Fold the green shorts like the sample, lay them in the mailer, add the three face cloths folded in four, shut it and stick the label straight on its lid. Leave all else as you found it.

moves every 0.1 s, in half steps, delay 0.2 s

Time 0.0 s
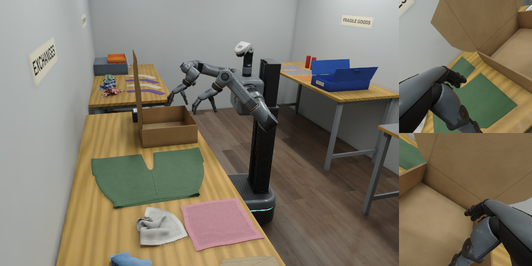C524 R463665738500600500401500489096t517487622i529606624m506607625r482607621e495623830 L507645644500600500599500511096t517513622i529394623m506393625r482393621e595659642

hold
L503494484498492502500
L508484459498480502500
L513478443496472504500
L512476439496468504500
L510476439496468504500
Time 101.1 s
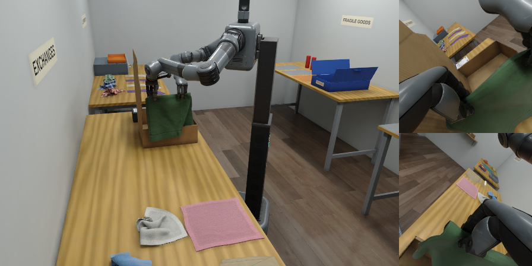C524 R475640685500600500522500403002t514532623i524549624m506552626r487548622e510595785 L434640674500600500528500404003t517469624i524449625m506450626r487451622e509585596

R502538500e500540500 L500536500e500540500
R502538502e500540502 L500536500e500540500
R500536502e500540502 L500538500e500540500
R500538500e500540500 L500540500e500540500
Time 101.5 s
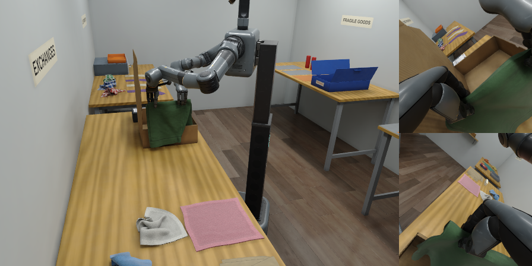C524 R475649684500600500522500403002t514532623i524549624m506552626r487548622e510604785 L434649674500600500528500404003t517469624i524449625m506450626r487451622e509594596

R502538500e500540500 L500538500e500538500
R502538500e500540502 L502538500e500538500
R502538500e500538502 L500536500e500538500
R502532502e498536502 L500532500e498536500
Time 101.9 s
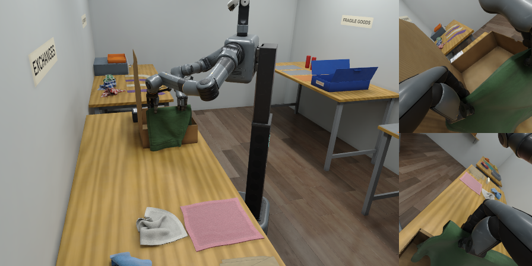C524 R475657684500600500522500403002t514532623i524549624m506552626r487548622e510613785 L434658674500600500528500404003t517469624i524449625m506450626r487451622e509603596

R500520502e496530502 L500520500e498530498
L500508500
R502500500
hold
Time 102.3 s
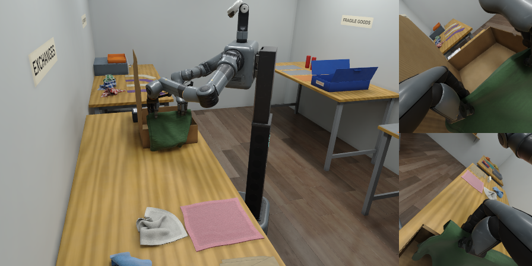C524 R475664685500600500522500403002t514532623i524549624m506552626r487548622e509619785 L434664674500600500528500404003t517469624i524449625m506450626r487451622e509609595

hold
hold
hold
hold
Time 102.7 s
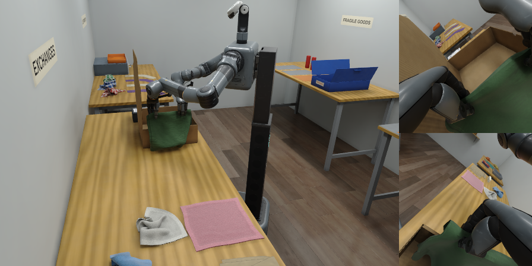C524 R475663684500600500522500403002t514532623i524549624m506552626r487548622e509619785 L434663674500600500528500404003t517469624i524449625m506450626r487451622e509609595

hold
hold
hold
hold
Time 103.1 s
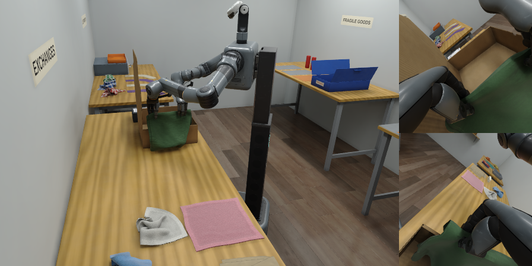C524 R475663684500600500522500403002t514532623i524549624m506552626r487548622e509619785 L434664674500600500528500404003t517469624i524449625m506450626r487451622e509609595

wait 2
R499508508 L497506508
R496514518500502500500 L496514516500498500500
R496518522 L494518521
R494516523 L492516523
R493514529502500500500 L490514527
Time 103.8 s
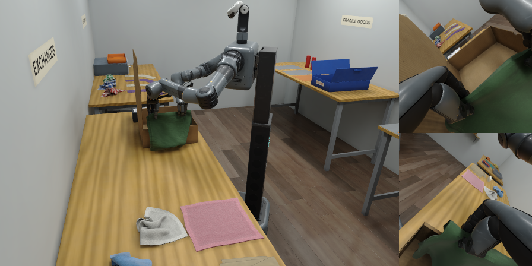C524 R475666687500600500522500402002t514532623i524549624m506552626r487548622e511619787 L433666676500600500529500404003t517469624i524449625m506450626r487451622e507612597

R491510535 L489510533
R491508537 L489508537
R492508539 L489508537498500500500
R492508541 L489508537
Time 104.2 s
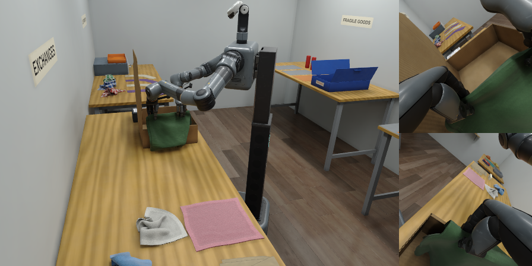C524 R473669693500600500522500402002t514532623i524549624m506552626r487549622e513620791 L431669683500600500529500404003t517469624i524449625m506450626r487451622e503616602

R492508539 L490508539
R490510539 L489508537
R490512539 L489510537
R492514539 L489514537
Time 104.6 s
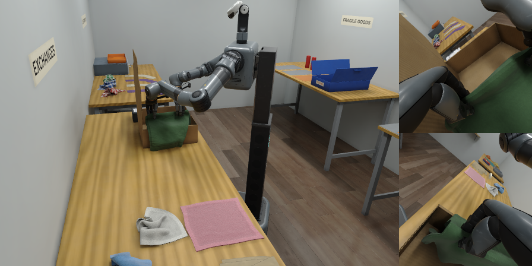C524 R471670702500600500522500402002t514532623i524549624m506552626r487549622e515619796 L429671691500600499529499404003t517469624i524449625m506450626r487451622e499619608

R492520539 L488520539498500498500
R490524541 L488522539496500498500
R490524541 L487522537496498500500
R492522539 L489524537496498500500
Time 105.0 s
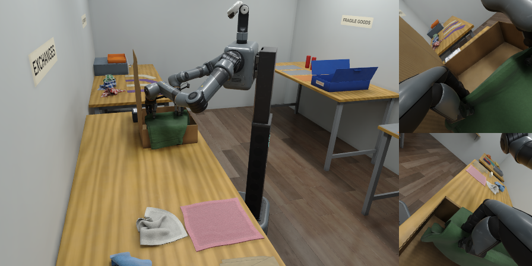C524 R469674710500600500522500402002t514532623i524549624m506552626r487549622e518620800 L427674700502600498529497404003t517469624i524449625m506450626r487451622e494622615

R492524539 L489524537496500500500
R492524539 L488522539496500500500
R492524539 L488522539496500498500
R490524539 L487524537496500498500
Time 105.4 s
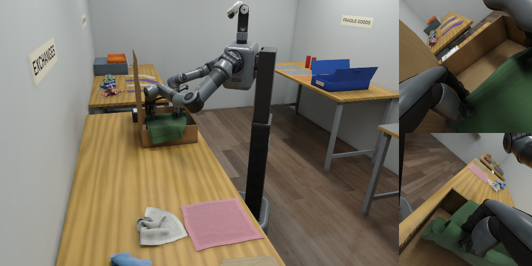C524 R466680719500600500522500402002t514532623i524549624m506552626r487549622e521620803 L425680708502600495529494404003t517469624i524449625m506450626r487451622e490625624

R490526541 L487526537496500500500
R492528541 L487526537494500501500
R492528539 L490526539494500499500
R492528539 L487526537494500499500
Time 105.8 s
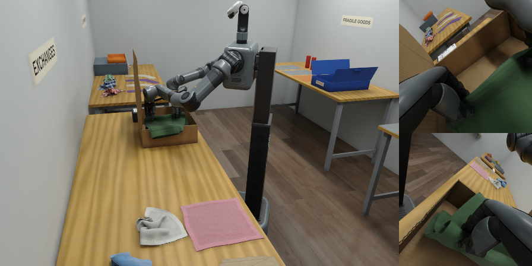C524 R464685727500600500522500402002t514532623i524549624m506552626r487549622e523621804 L422685716503600491529490405003t517469624i524449625m506450626r487451622e486627633

R492528539 L487528537
R492526539 L487526537496500500500
R492526539 L489526535494500499500
R493524535 L491522531494500499500
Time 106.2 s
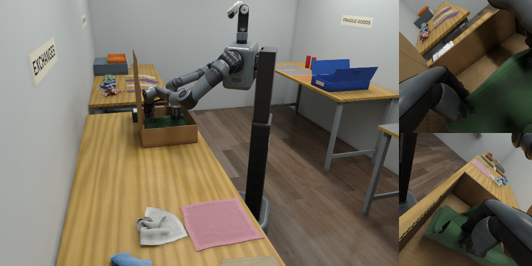C524 R462691736500600500522500402002t514532623i524549624m506552626r487549622e525621805 L420692725504599487528486405003t517469624i524449625m506450626r487451622e482627644

R495520531 L490518527494500499500
R495516529 L490516525
R495516529 L490516525496498500500
R494518527 L490516523494498499500
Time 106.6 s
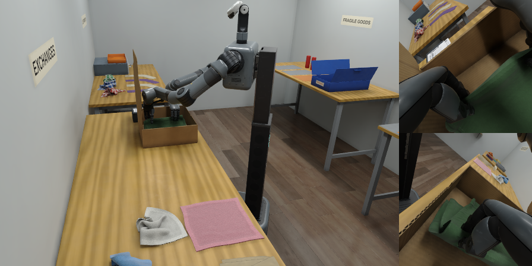C524 R460696743500600500522500402002t514532623i524549624m506552626r487549622e525622805 L418696732506598482528481406003t517469624i524449625m506450626r487451622e480626655

R494518527 L490516525494500499500
R495518529 L490516525494500499500
R496516526 L492514523494500501500
R497510516 L495508513
